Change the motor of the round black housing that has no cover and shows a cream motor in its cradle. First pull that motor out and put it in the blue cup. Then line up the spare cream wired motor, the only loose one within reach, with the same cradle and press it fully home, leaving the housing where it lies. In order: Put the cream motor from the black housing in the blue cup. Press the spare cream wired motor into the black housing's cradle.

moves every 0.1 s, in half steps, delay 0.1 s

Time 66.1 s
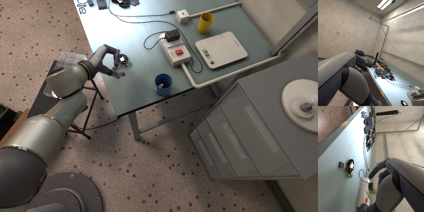C567 R474646353576563517491483598039t516509633i526593634m505537599r489531588 L385599305567551554544532416106t517512636i528385637m506384638r482384634

R503454424498518500500
R503468444496516501500
R503480465496510499500
R501492484
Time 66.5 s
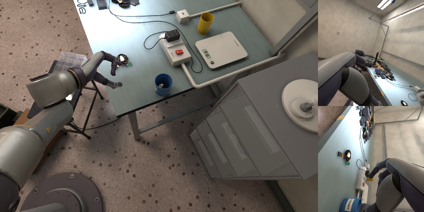C567 R475639340577563509501484599039t516509633i526593634m506537599r489531588 L385599305567551555544532416106t517512636i528385637m506384638r482384634

hold
hold
hold
hold
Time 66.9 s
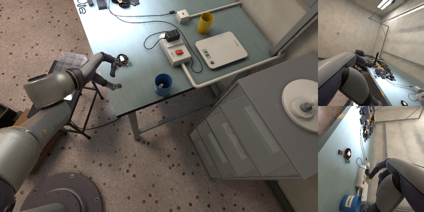C567 R475638340577563508502485599039t516509633i526593634m505537599r489531588 L385599305567551555544532416106t517512636i528385637m505384638r482384634

hold
hold
hold
hold
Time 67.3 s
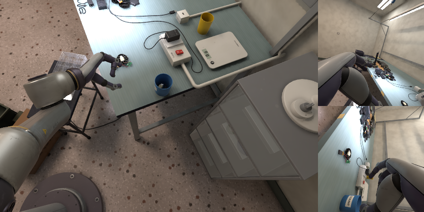C567 R475638340577563508502485599039t516509633i526593634m505537599r489531588 L385599305567551555544532416106t517512636i528385637m505384638r482384634

hold
hold
hold
hold
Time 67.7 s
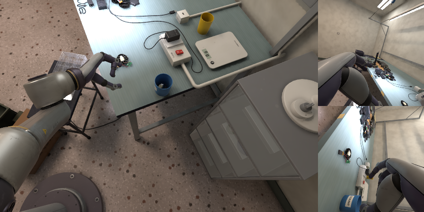C567 R475638340577563508502485599039t516509633i526593634m506537599r489531588 L385599305567551555544532416106t517512636i528385637m506384638r482384634

done
